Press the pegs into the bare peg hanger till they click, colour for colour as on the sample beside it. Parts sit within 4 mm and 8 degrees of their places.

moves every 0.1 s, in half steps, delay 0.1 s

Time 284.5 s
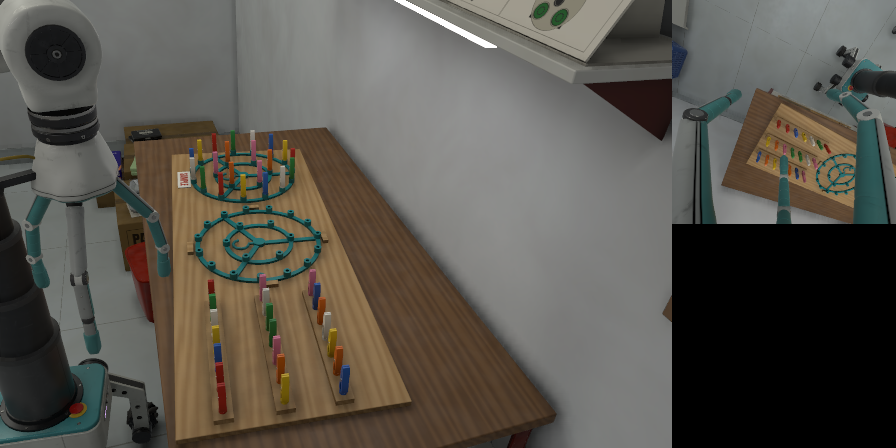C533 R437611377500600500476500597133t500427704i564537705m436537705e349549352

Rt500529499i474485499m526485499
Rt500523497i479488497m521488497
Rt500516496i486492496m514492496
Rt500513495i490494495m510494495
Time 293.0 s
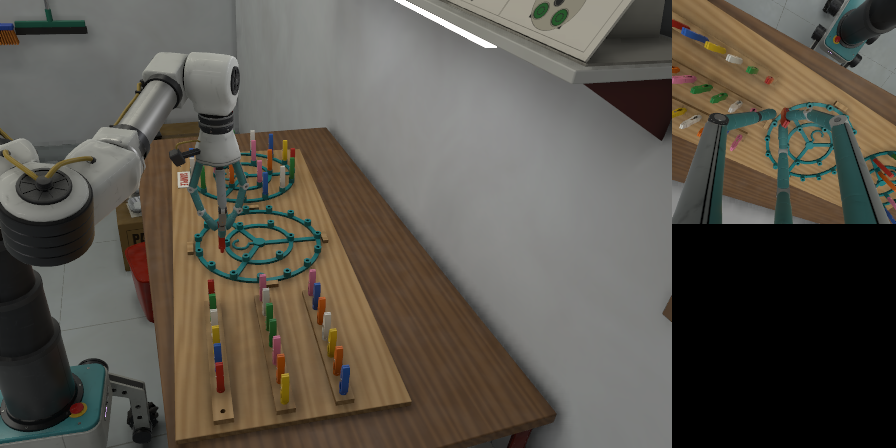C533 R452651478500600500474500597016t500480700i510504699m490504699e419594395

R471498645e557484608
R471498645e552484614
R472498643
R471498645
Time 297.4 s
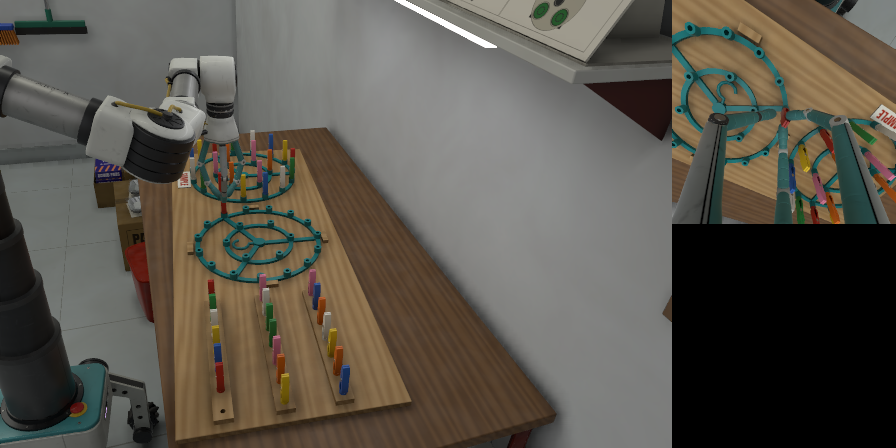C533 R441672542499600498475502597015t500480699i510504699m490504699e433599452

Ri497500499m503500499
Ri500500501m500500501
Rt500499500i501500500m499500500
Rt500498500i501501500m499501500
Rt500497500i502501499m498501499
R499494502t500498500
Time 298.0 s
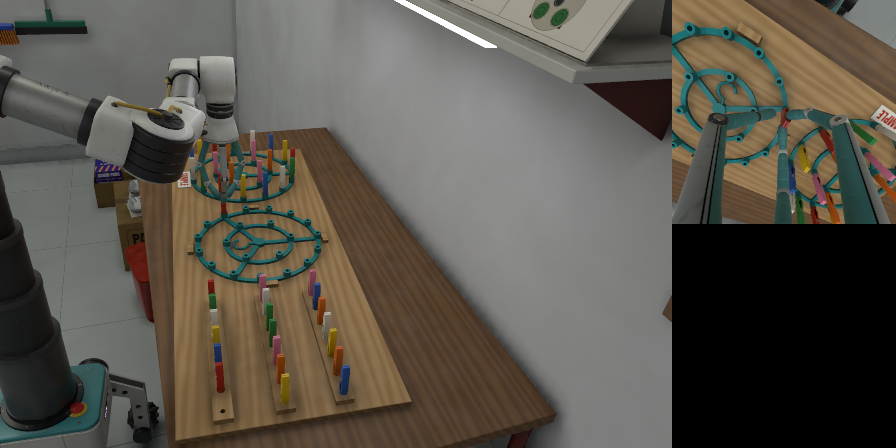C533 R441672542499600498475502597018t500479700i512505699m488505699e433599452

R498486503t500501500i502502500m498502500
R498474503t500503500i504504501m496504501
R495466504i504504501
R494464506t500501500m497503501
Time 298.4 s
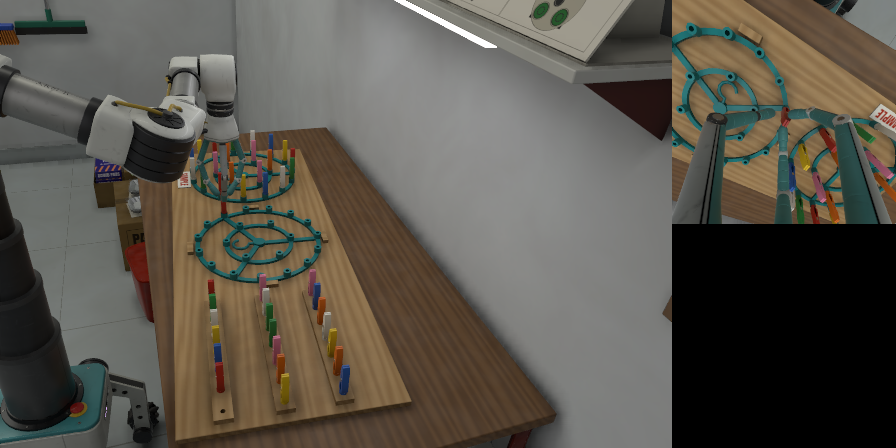C533 R442671542499600498475502597023t500479700i514507699m485507699e433598452

R494472506
R497482505
hold
hold
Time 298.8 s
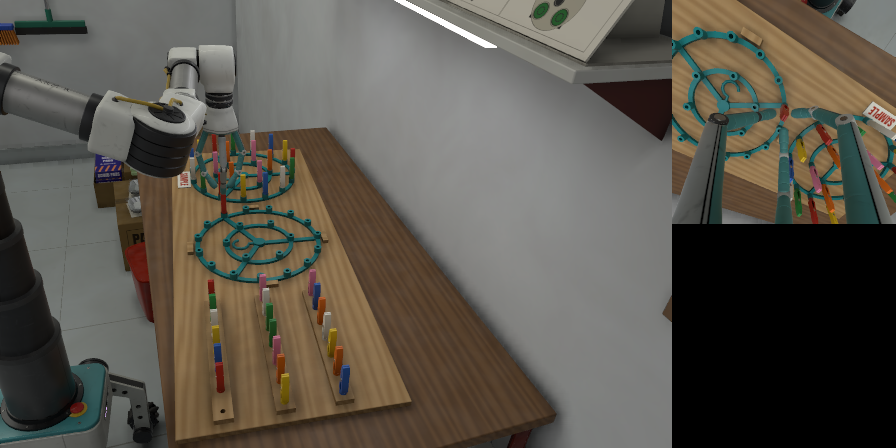C533 R441667543499600498475502597027t500480700i517509699m483510700e434596453

hold
Rt500503501i496498501m504498501
Rt500504501i495497500m506497500
Rt500505501i494497500m506497500
Rt500506500i493496499m507496499
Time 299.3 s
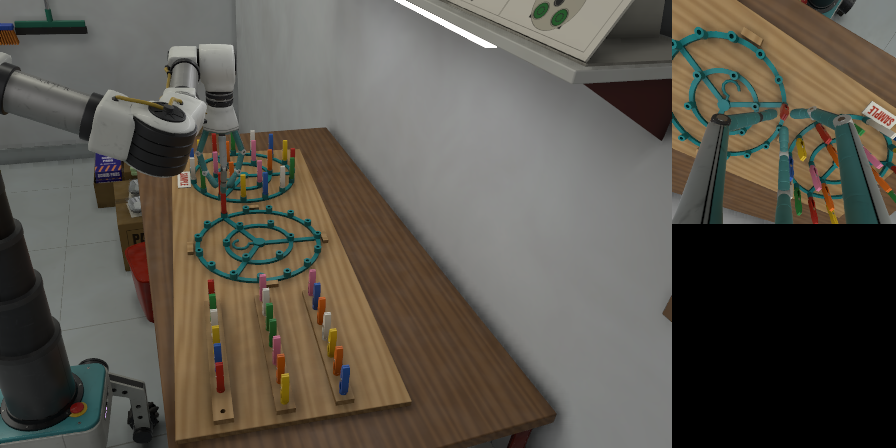C533 R441666543499600498475502597021t500482700i514508700m486508700e434596453

Rt500507499i493497499m507496498
Rt500508498i493496498m507496498
Rt500508499i495497499m505497499
Rt500505499
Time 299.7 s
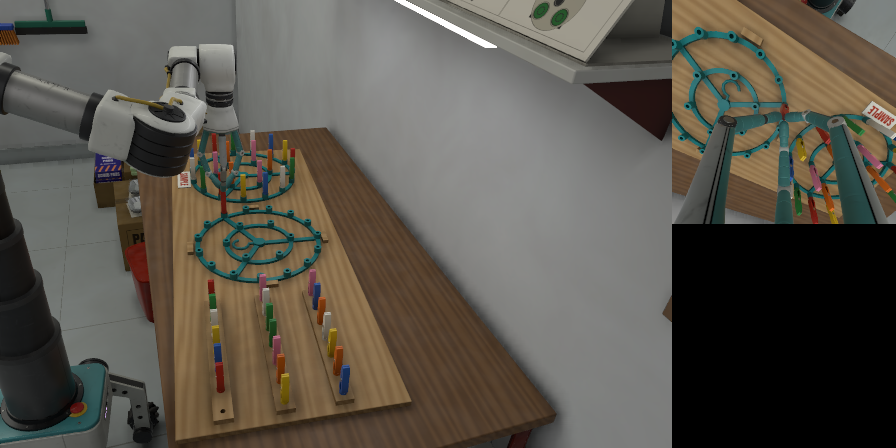C533 R441666543499600498475502597003t500491700i506504699m494503698e434596453

hold
hold
R497504501
R499512502
R499522502
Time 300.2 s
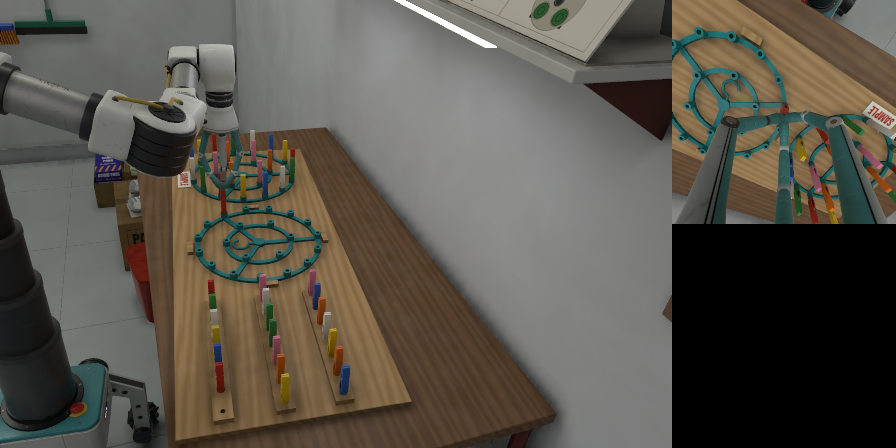C533 R441667543499600498475502597000t500494699i506503699m495503699e434596453

R499528502
R497534501i497499499m503499499
R496540500i498500500m501500500
hold
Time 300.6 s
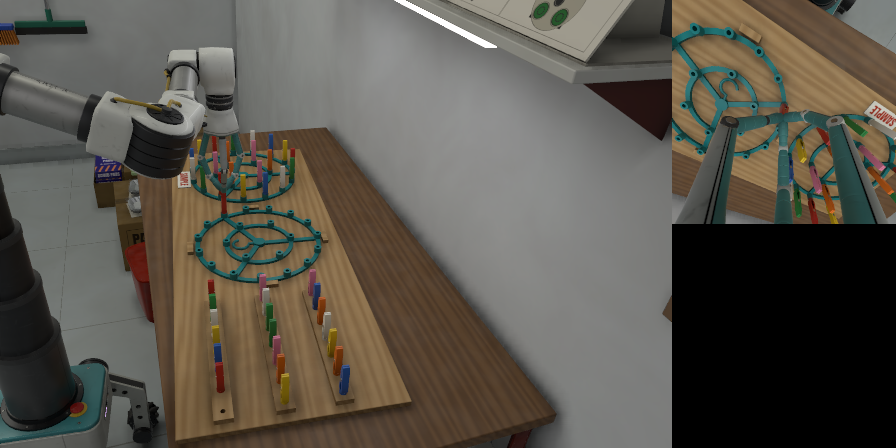C533 R442668544500600499475501597000t500493699i506501697m495501697e434597453

hold
Rt500506498m502501501
R498536496t500508498
hold
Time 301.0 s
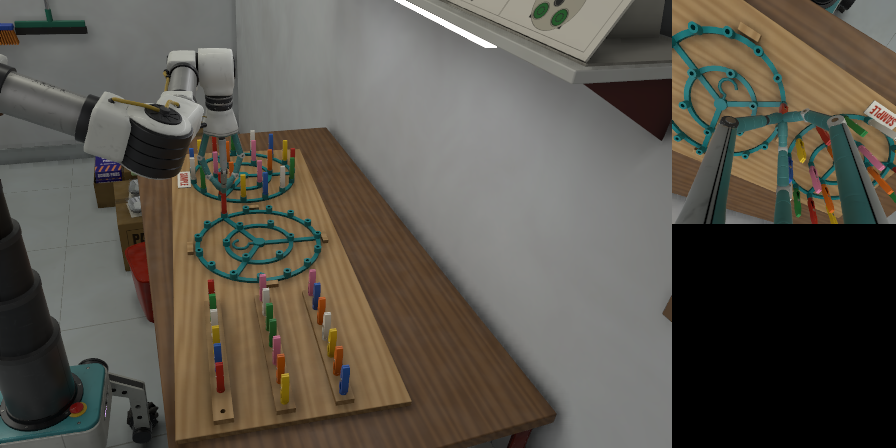C533 R441668544500600499475501597000t500493699i506501696m495501696e433598454

hold
R498508496t500501500i499500501m501500501
R498482492t500499500i500499500m500499500
R501466470t500499500i501500500m499500500
R507458441t500498500i502500500m498500500e510476439
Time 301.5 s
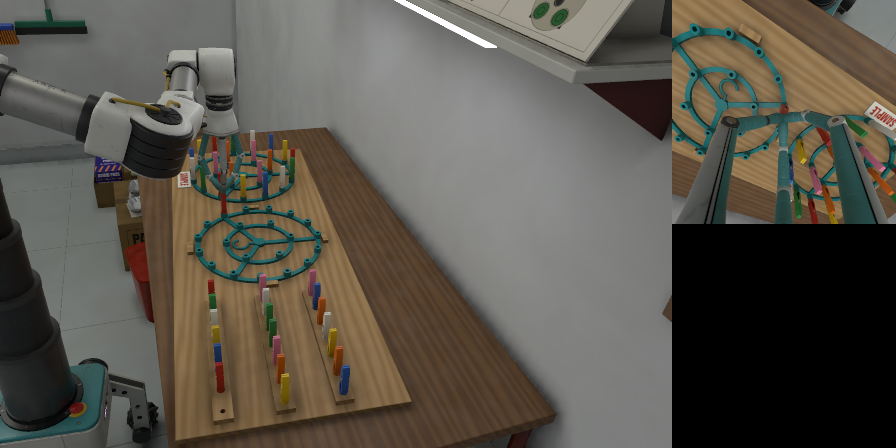C533 R441668543500600498475502597000t500493700i506502697m495502697e433597453

R512462405t500492500i507505501m493505501e508474403
R517478376t500488500i511508502m489507502
R520490359i509507502
R522496351m495504502
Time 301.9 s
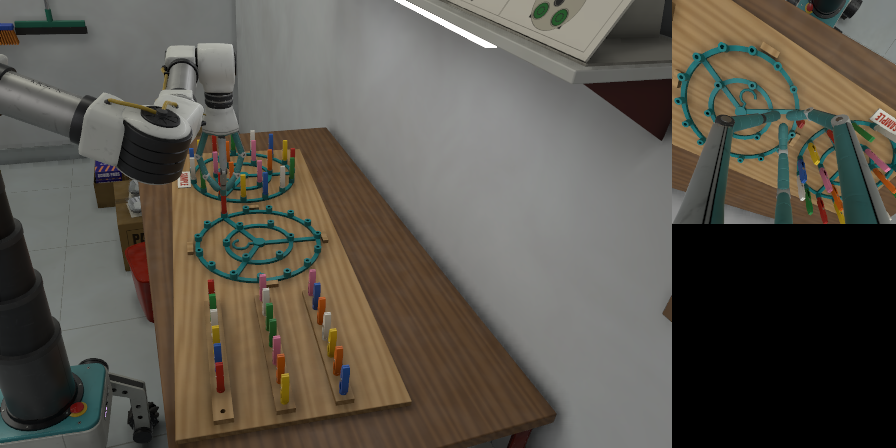C533 R444663531500600498475502597016t500484700i513506698m488506698e435594441

R522496351m498502501
R522496351
R523496354
R523498354
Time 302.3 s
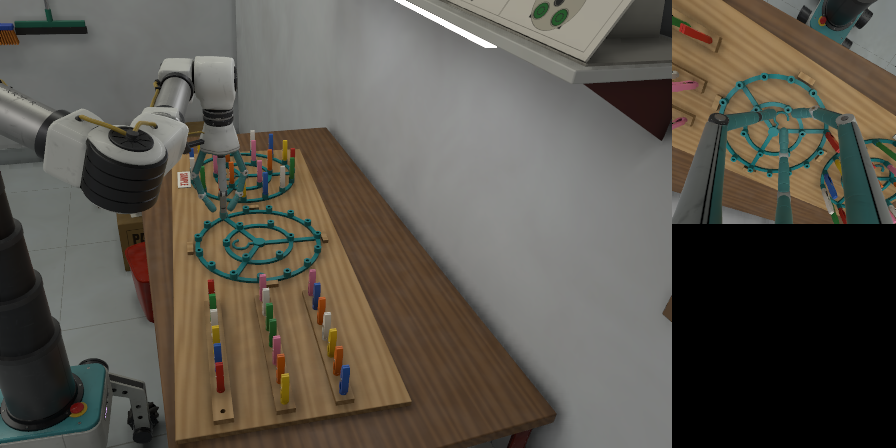C533 R447663507500600499475501597027t500480700i517510699m483510700e431592418

R521498353500500500500
R522498351e436466372
R522496351
R524496352
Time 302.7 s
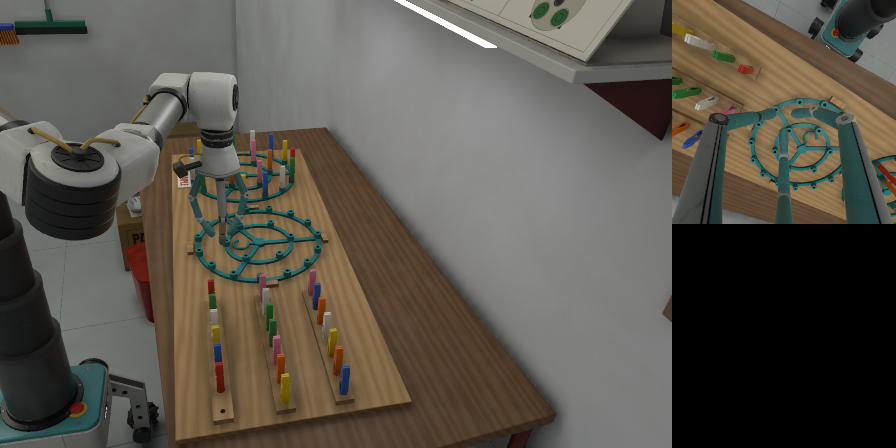C533 R451663483500600499475501597027t500480700i518510699m482510700e422589397

R521496353
R522498351
R522498351
R524496352
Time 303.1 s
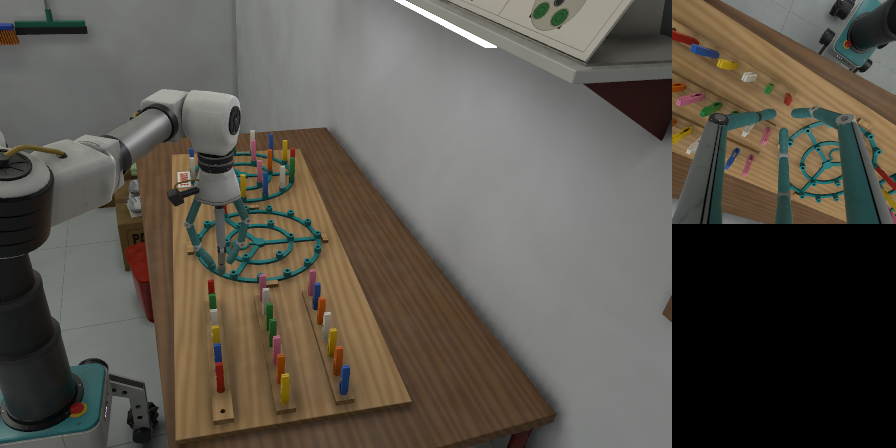C533 R455663459499600499475501597027t500480700i518510699m482510700e410583380

R524496352501500498500
R524496352
R522498351
R522500355
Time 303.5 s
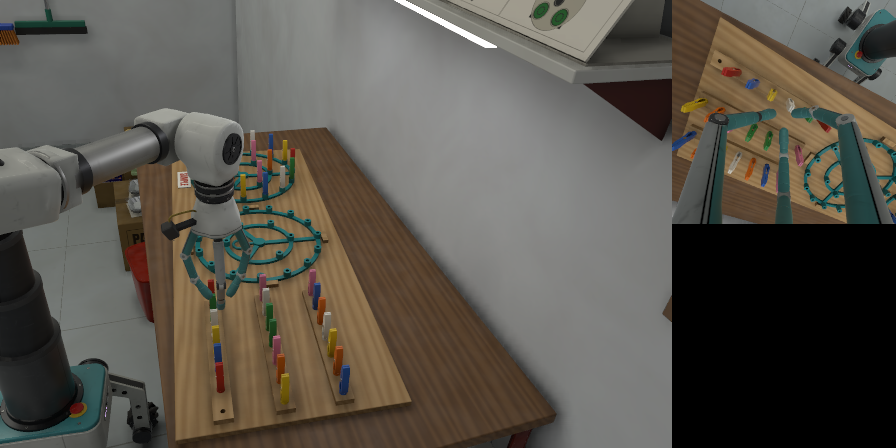C533 R459663435500600500475500597027t500480700i518510699m482510700e397578368

R519506372
R516510393
R511518425
R506522450
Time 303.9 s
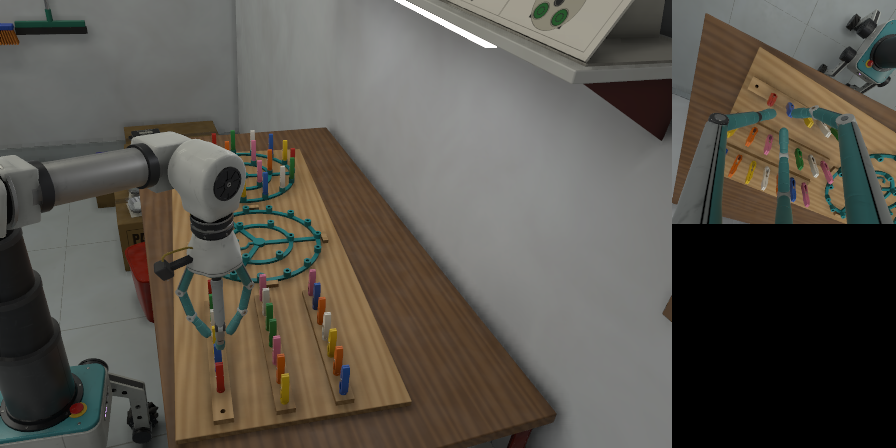C533 R462664413500600500475500597027t500480700i518510699m482510700e388573362

R502522473500502500500
R499516486
R498510496
hold
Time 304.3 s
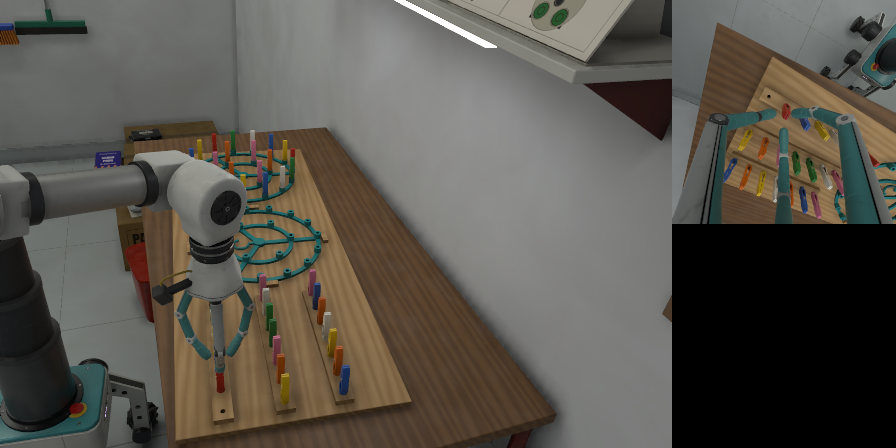C533 R463667406500600500476500597027t500480700i518510699m482510700e386573361

hold
hold
hold
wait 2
R496514502
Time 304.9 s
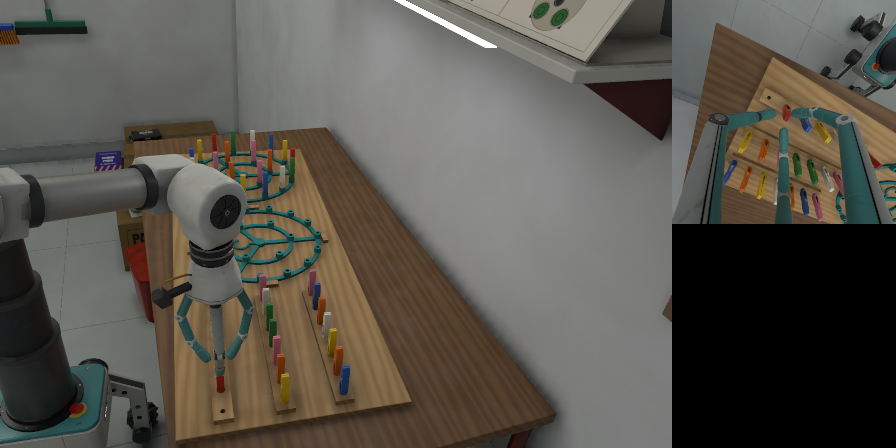C533 R463668406500600500476500597027t500480700i518510699m482510700e386573361

R496528502
R496536502
R499532502
R499520502
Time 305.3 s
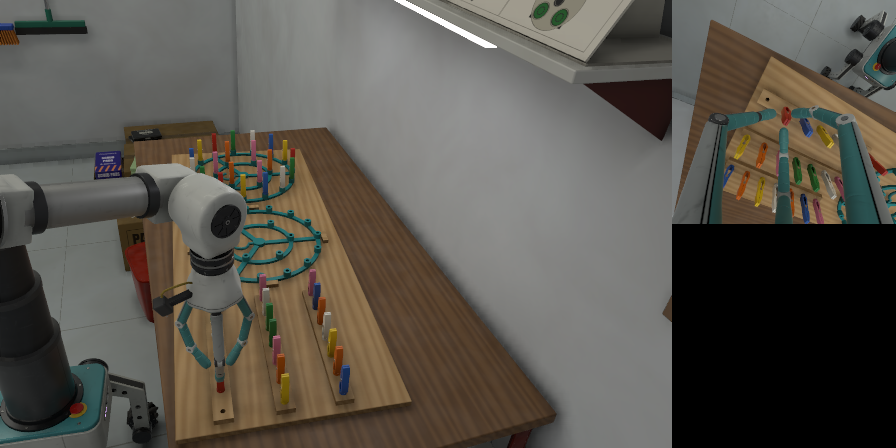C533 R463672406500600500476500597027t500480700i518510699m482510700e387574362

hold
hold
R497498501
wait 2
Ri493497500m507496499
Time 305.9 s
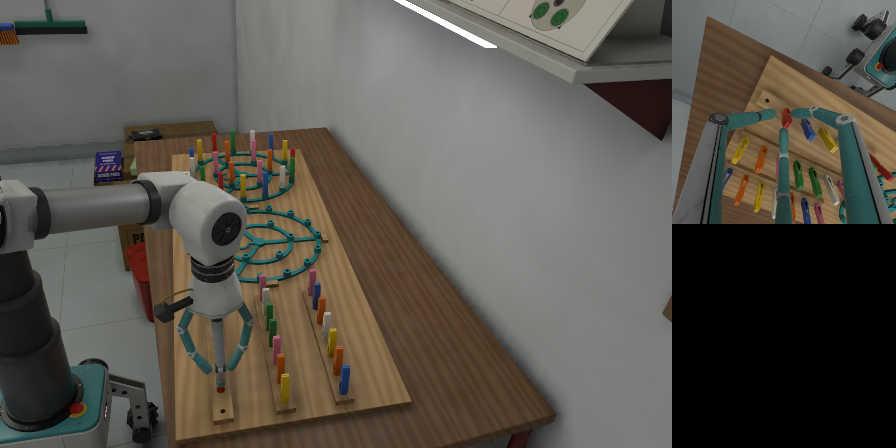C533 R463675406500600500476500597027t500480700i518510699m482510700e387575362

hold
Ri493496499m507496499
Ri493496498m507496498
Ri492495498m508496498
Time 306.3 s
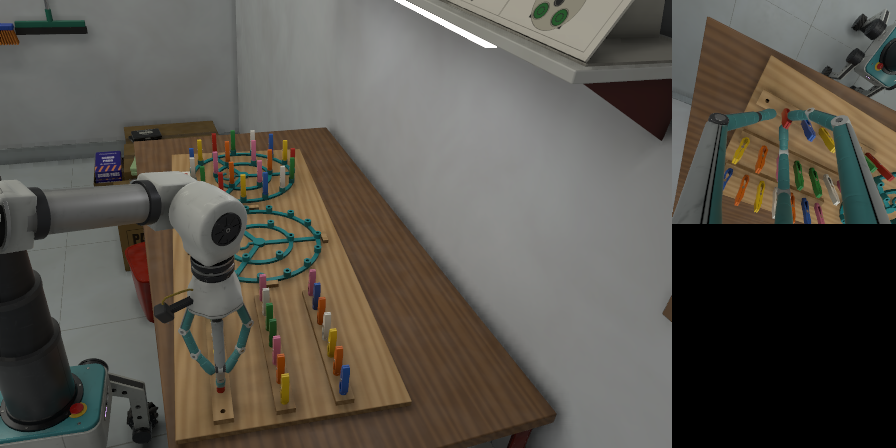C533 R463675406500600500476500597018t500480700i511506699m489506699e387575362

Ri492496498m508497498
Ri492498498m508499498
Ri492500498
hold
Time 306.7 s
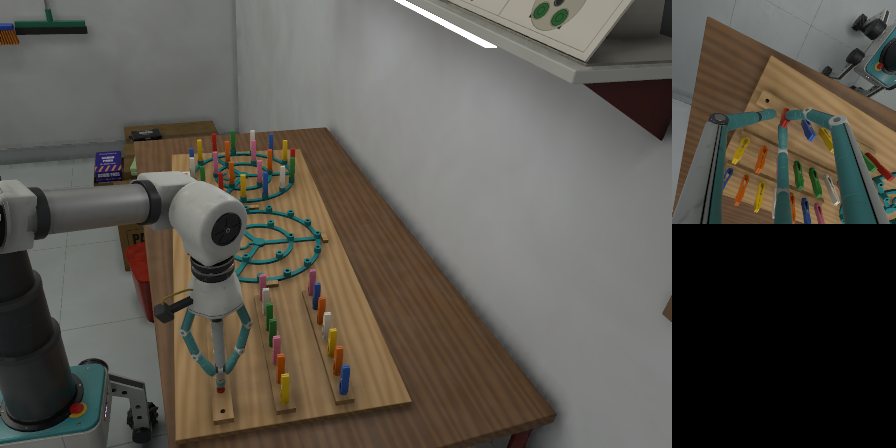C533 R463675406500600500476500597015t500480700i510504699m490504699e387575362

hold
R496478502
R498456503500498500500
R500422504
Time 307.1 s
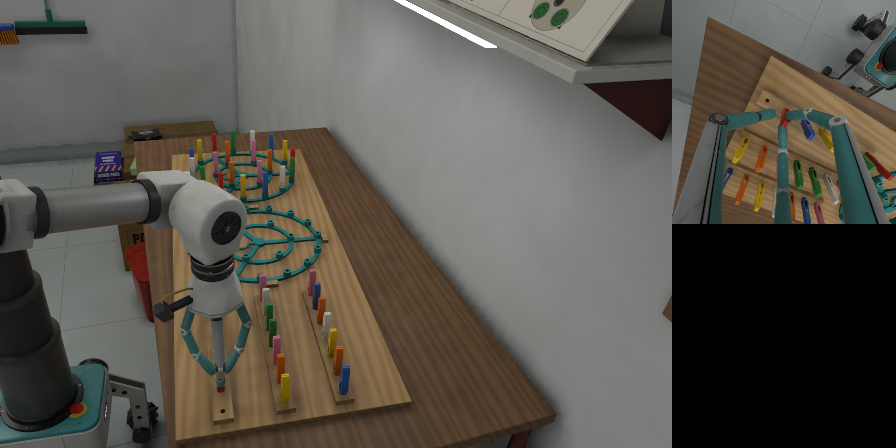C533 R463673406500600500476500597015t500480700i510504699m490504699e387575362

R500398512
R508388535e511474502
R514394566e534488517
R524422597e560504535
